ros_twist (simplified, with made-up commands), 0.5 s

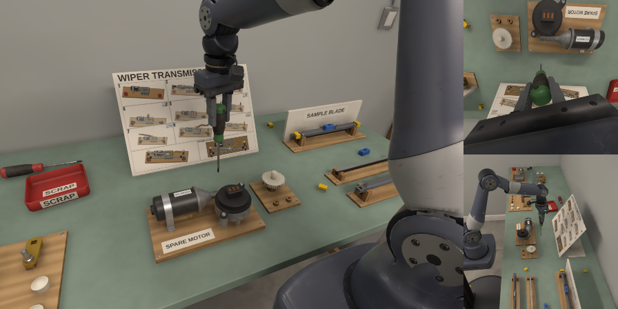R 516 137 1073, 0 0 -100, -31 95 0, 32. Base. Camera -22 348 1359, 75 -35 -56, -40 -92 4

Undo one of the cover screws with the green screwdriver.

twist: {linear: {x: -0.086, y: -0.022, z: 0.056}, angular: {x: 0.01, y: 0.00, z: -2.00}}
gripper: {position: 0.024}
cmd_vel: {linear: {x: 0.000, y: 0.000}, angular: {z: 0.000}}
